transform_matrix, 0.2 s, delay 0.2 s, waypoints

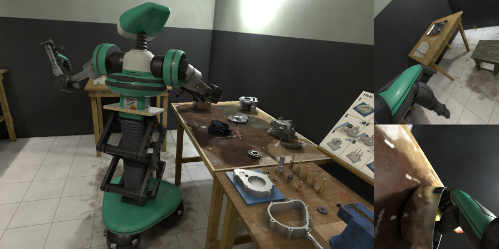R 536 -280 48, -7 -74 -67, 100 -10 0, 37, tips 14 20 124, 22 72 125, 4 73 126, -12 67 121, -28 68 109. L 242 677 227, 0 0 -100, -100 0 0, 96, tips 15 12 123, 21 -106 124, 4 -106 125, -13 -107 122, -28 -104 102. Base. Camera -1135 -585 581, 89 22 -39, 27 -96 6
right matrix: 0.070 0.995 -0.070 0.536 0.668 -0.099 -0.738 -0.280 -0.741 0.005 -0.671 0.048; gripper: 0.037; thumb: 0.014 0.020 0.124; index: 0.022 0.072 0.125; middle: 0.004 0.073 0.126; ring: -0.012 0.067 0.121; little: -0.028 0.068 0.109
left matrix: 0.000 -1.000 0.002 0.242 -1.000 0.000 -0.001 0.677 0.001 -0.002 -1.000 0.227; gripper: 0.096; thumb: 0.015 0.012 0.123; index: 0.021 -0.106 0.124; middle: 0.004 -0.106 0.125; ring: -0.013 -0.107 0.122; little: -0.028 -0.104 0.102
base: 0.000 0.000 0.000

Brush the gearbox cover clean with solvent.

right matrix: 0.073 0.995 -0.071 0.536 0.671 -0.101 -0.734 -0.280 -0.738 0.006 -0.675 0.074; gripper: 0.022; thumb: 0.017 0.058 0.110; index: 0.020 0.048 0.118; middle: 0.005 0.059 0.121; ring: -0.012 0.063 0.120; little: -0.028 0.067 0.109
left matrix: 0.000 -1.000 -0.001 0.242 -1.000 0.000 0.000 0.677 0.000 0.001 -1.000 0.227
